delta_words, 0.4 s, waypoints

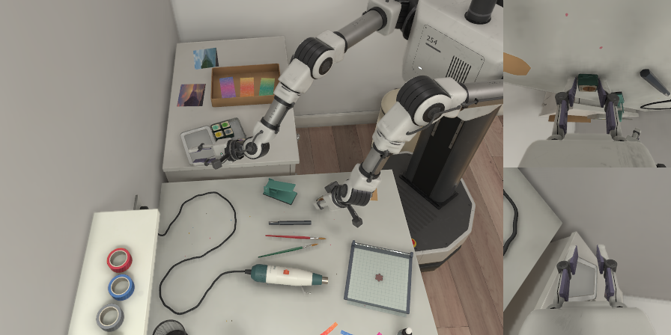R -248 1115 895, -92 35 16, -25 -86 44, 33. L 162 1218 770, -31 85 43, -81 0 -59, 37. Camera 1208, -5 80 60, 100 6 0

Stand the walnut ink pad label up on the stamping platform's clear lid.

R right 0 L right 2 up 9 near 3 close 10
